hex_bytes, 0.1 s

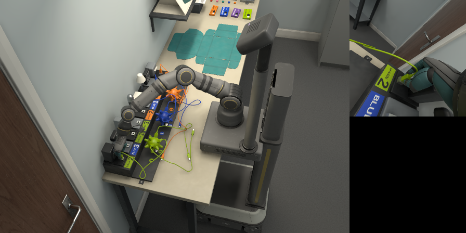R -346 1383 925, -6 100 -5, -47 -7 -88, 0, tips 7 37 101, 13 54 107, 6 38 53. Base. Camera 1491, -5 77 64, 100 7 0

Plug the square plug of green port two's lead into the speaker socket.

80780780080080A83EFFF800800800800800800800800800800800800
